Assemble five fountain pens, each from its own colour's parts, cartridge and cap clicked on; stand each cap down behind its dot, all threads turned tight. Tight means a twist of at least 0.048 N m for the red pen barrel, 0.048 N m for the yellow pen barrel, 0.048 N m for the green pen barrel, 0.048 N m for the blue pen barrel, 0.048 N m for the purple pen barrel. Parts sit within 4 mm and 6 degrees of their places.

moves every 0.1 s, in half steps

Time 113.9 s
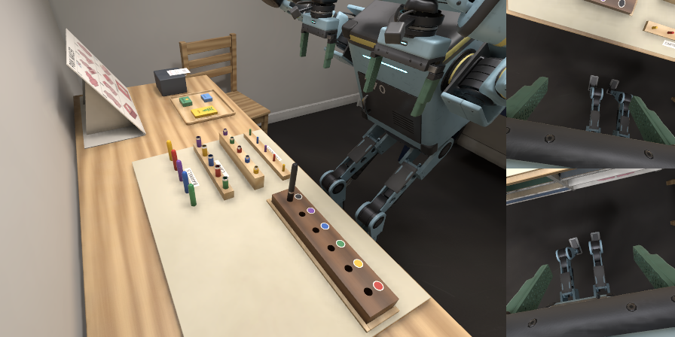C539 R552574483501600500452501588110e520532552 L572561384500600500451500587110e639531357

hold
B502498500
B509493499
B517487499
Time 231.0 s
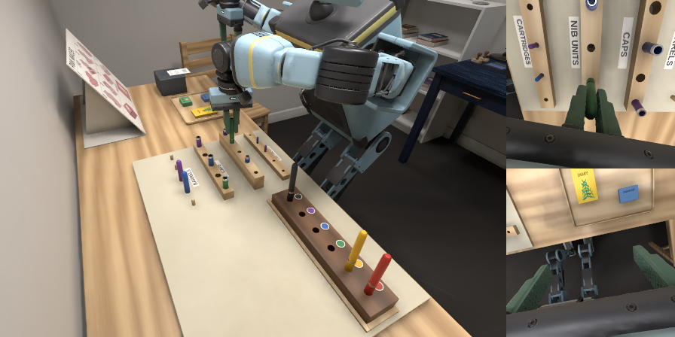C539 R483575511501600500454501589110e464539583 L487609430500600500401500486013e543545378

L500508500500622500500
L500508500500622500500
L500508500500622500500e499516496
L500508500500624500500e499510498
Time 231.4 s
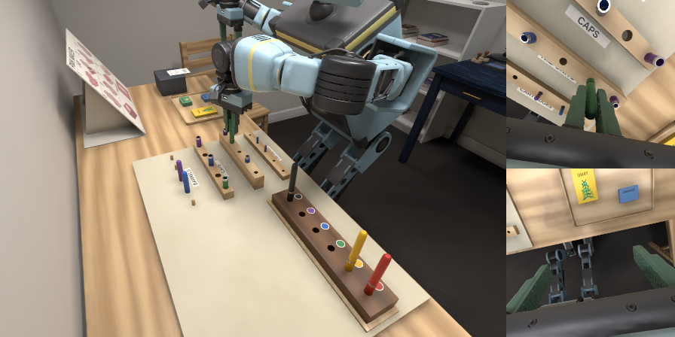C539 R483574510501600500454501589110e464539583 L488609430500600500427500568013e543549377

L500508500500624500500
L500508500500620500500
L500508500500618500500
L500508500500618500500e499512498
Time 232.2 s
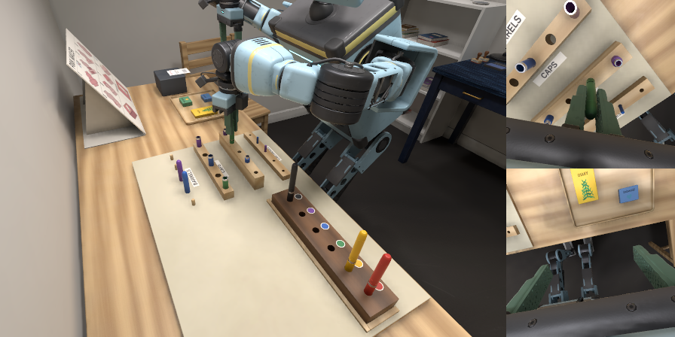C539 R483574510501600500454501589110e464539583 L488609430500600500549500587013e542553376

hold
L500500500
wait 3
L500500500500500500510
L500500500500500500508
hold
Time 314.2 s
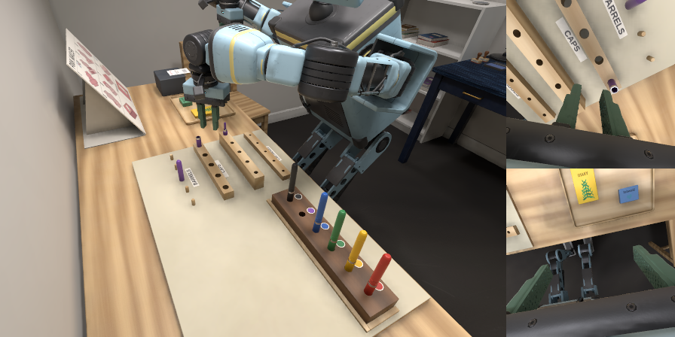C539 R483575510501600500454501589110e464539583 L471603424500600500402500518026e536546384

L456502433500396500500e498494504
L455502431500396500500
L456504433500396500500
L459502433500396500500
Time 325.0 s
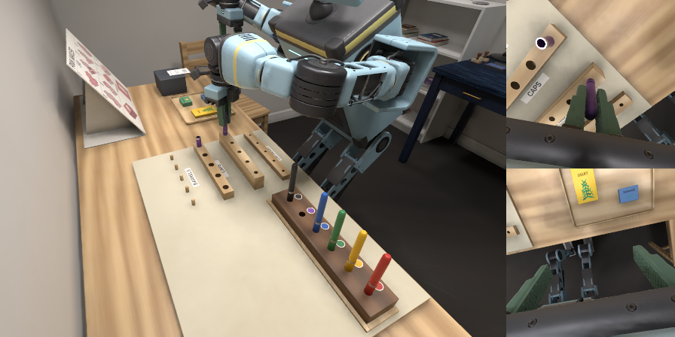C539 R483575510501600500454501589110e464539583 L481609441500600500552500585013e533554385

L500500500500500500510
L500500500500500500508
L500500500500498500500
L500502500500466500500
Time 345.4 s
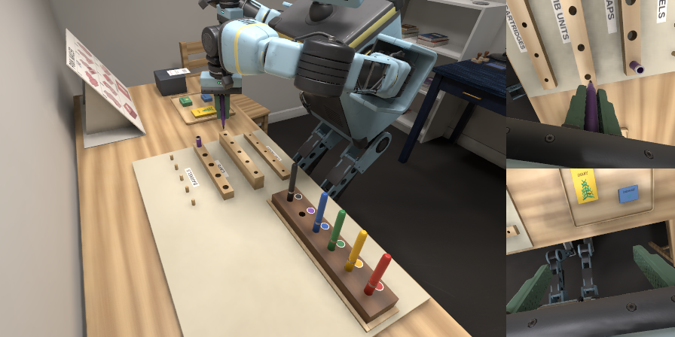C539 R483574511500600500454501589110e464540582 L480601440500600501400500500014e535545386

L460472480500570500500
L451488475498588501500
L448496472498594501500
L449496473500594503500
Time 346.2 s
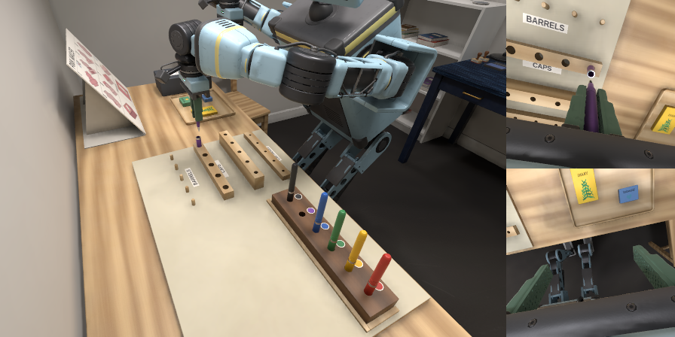C539 R483574511501600500454501589110e464539582 L463600431500600500454500589014e529551391

L492518496
L497508500
hold
hold
L500514500
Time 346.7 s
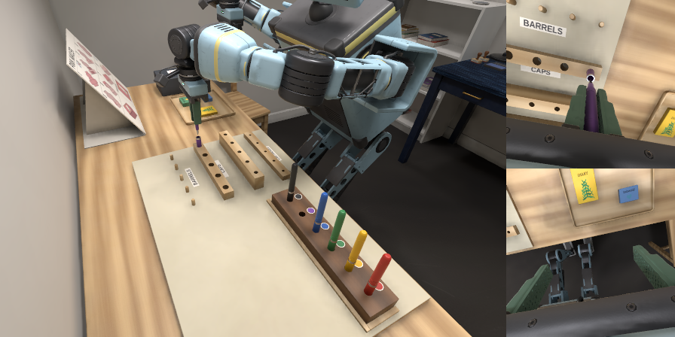C539 R483574510501600500454501589110e464539583 L462602431500600500454500589014e528552392

L501528502
L501536502
L500538500
L500534500
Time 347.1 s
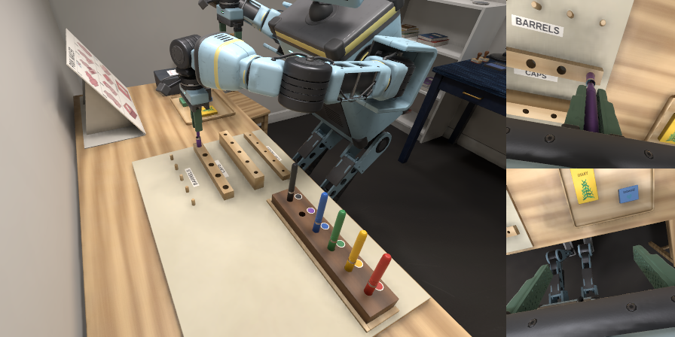C539 R483575510501600500454501589110e464539583 L462609431500600500454500589014e528556391

L500530500
L500526500
L500524500
L502524499
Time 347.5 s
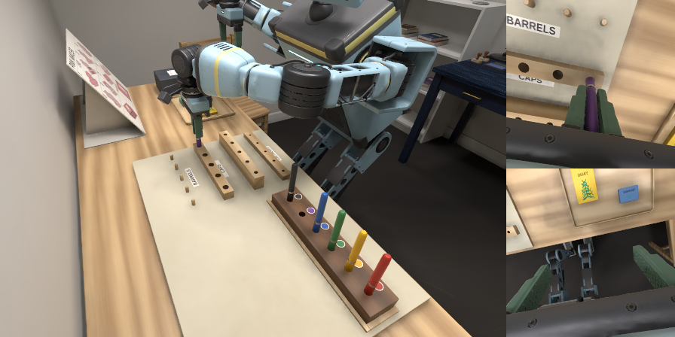C539 R483574511501600500454501589110e464539583 L462613431499600500454500589014e528558391

L502532499
hold
hold
L500514500
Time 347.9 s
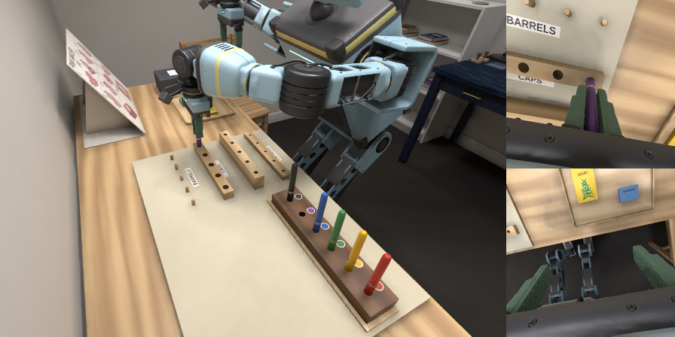C539 R483574511500600500454501589110e464539583 L462613431499600500454500589014e528558391

L500496500
L500462500
L502426499
L510414487
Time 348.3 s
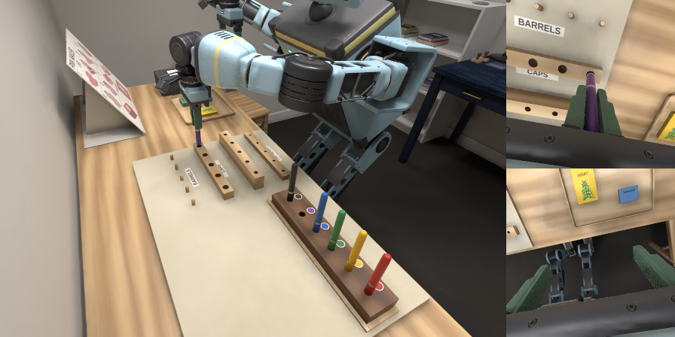C539 R483574510501600500454501589110e464540582 L463603431499600500454500589014e528555391

L522424473
L538452448
L555482427
L565498417e570498431
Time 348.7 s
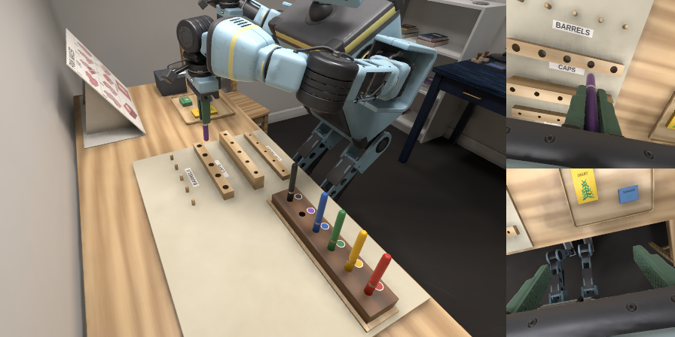C539 R483575510501600500454501589110e464540583 L472595418499600500454500589014e536550382

L567502416
L567502416
L565504414
L565504414
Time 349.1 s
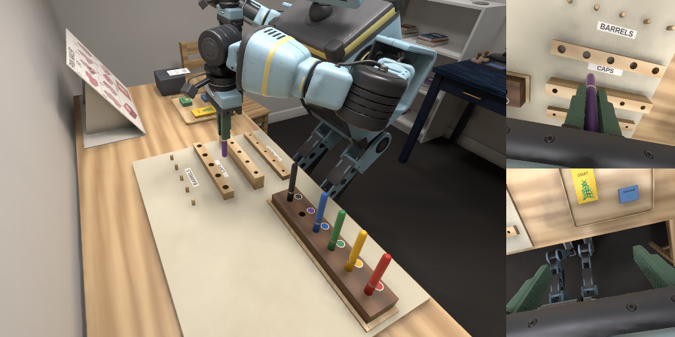C539 R483574510501600500454501589110e464540582 L487596400499600500454500589014e553552369

L565504414
L567504416e585508463
L567504416e582506469
L565502417e582508475
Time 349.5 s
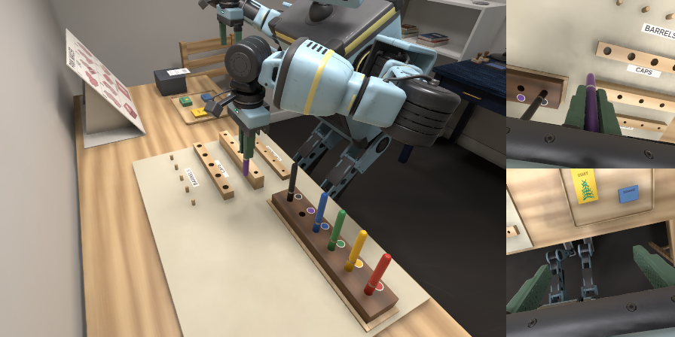C539 R483574510501600500454501589110e464540583 L501596382500600500454499589014e571554361

L565504414
L564504416
L565502417
L570506431
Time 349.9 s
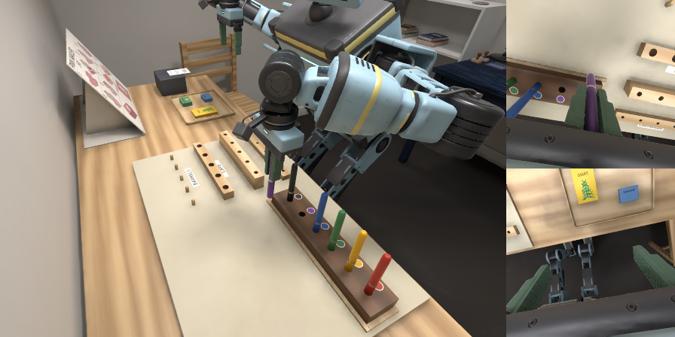C539 R483574510501600500454501589110e464540582 L516597364500600501454499589014e588557357

L575508450
L575512480
L570516502
L546524510
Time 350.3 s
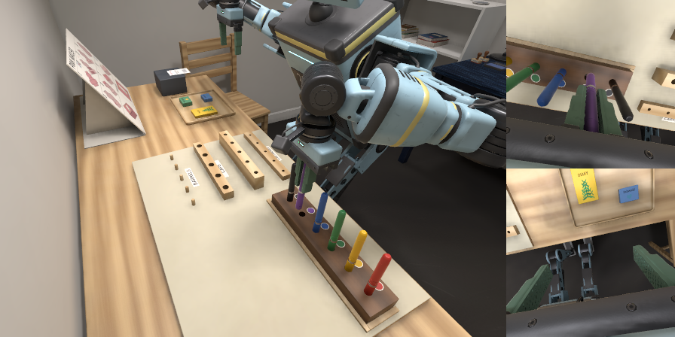C539 R483574510501600500454501589110e464540582 L531600361499600500454500589014e605561357

L520526507
L506518501
L500506500
hold
hold
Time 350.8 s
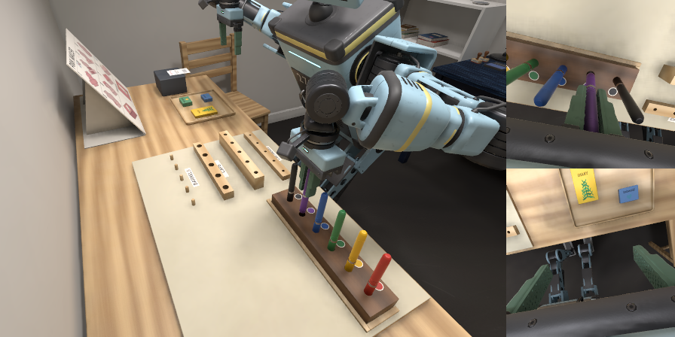C539 R483574510501600500454501589110e464540582 L533603362500600500454500589014e608563357

L501510502
L501522502
L501532502
L500534500e504502499
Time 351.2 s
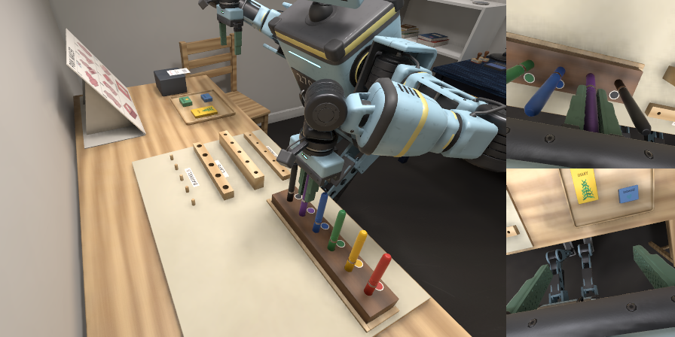C539 R483574510501600500454501589110e464540582 L533608362500600500454500589014e608564357

L500528500e503500500
L500520500e502502499
L500512500e502502499
hold
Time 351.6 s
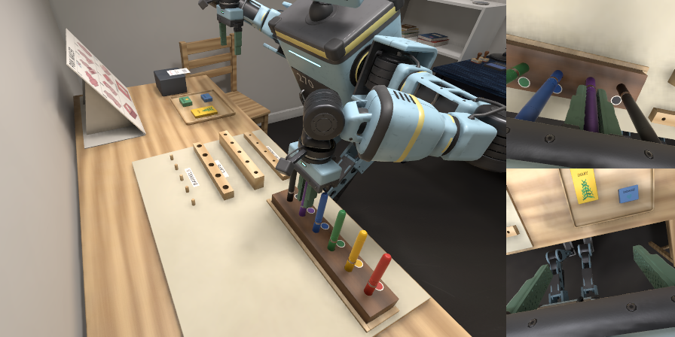C539 R483575510501600500454501589110e464540583 L533612362500600500454500589014e609564357

L500502500
hold
L500502500500500500510
hold
hold
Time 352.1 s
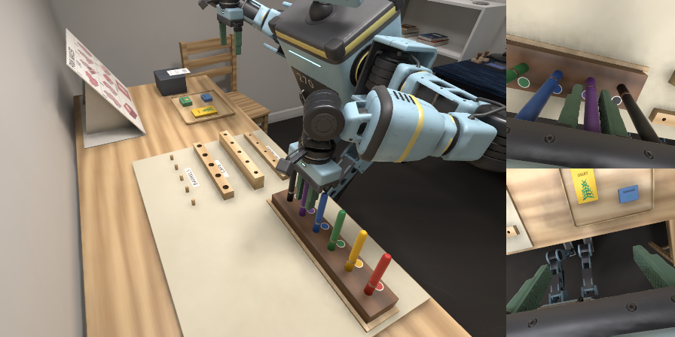C539 R483575510501600500454501589110e464539583 L533612362500600500454500589024e609564357

hold
L501498502
L511492504
L523484510
L541474521
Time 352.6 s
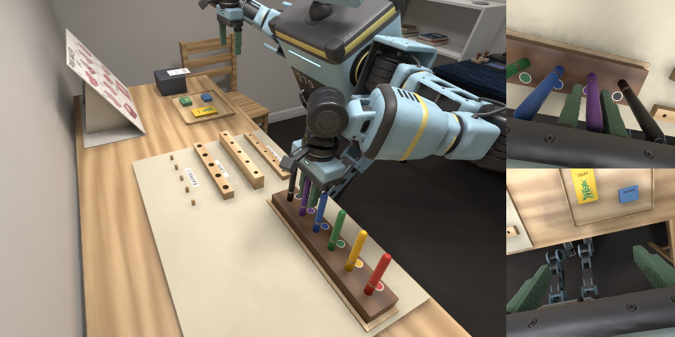C539 R483575510501600500454501589110e464539583 L535611363500600500454500589024e611564358

L558464529500500500513
L566462533
L570464535502500499526
L571466534
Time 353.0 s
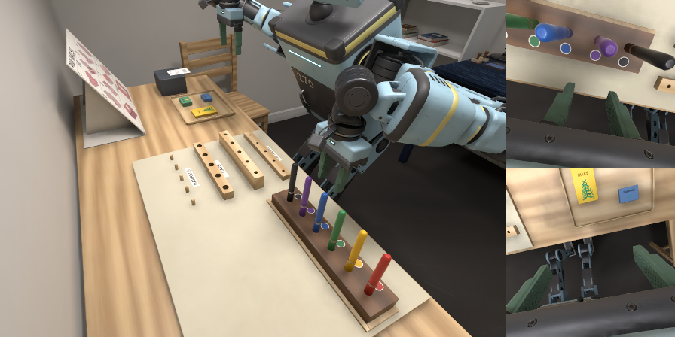C539 R483574510501600500454501589110e464539583 L548603370500600500454500589051e623565361

L568468533500500500509
L553476527
L535484519
L516492508500500497500
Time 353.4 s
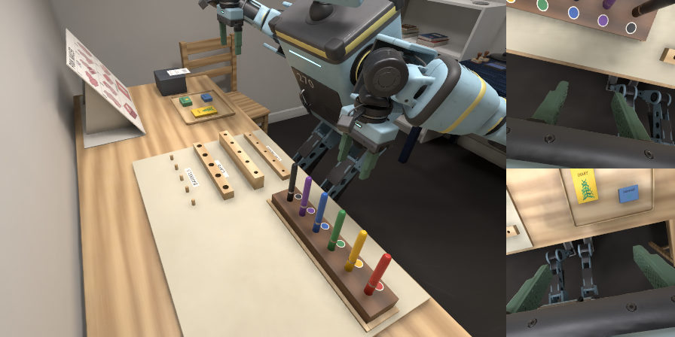C539 R483574511501600500454501589110e464539583 L560597376499600500454500589060e633566365

hold
hold
hold
hold
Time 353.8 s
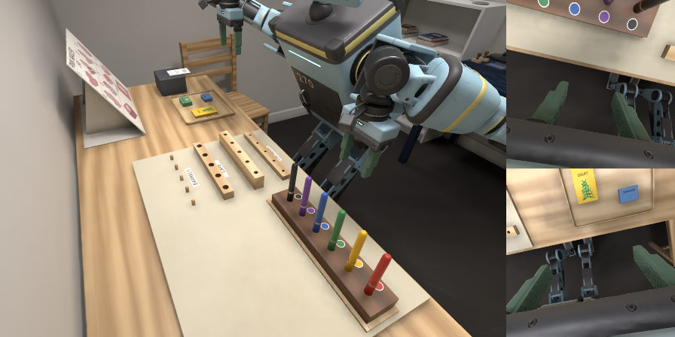C539 R483575510501600500454501589110e464539583 L560597376500600500454500589060e632566365

hold
hold
hold
hold
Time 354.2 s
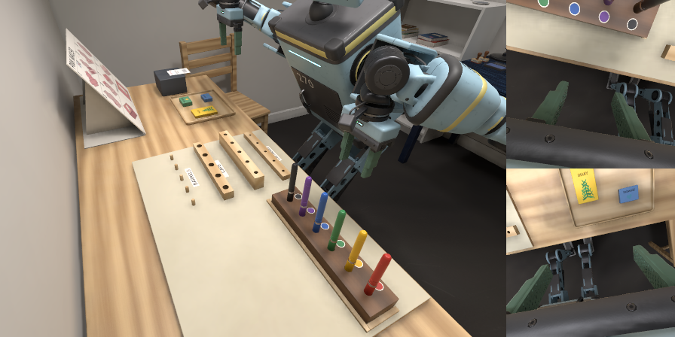C539 R483574510501600500454501589110e464539583 L560597376500600500454500589060e632566365

hold
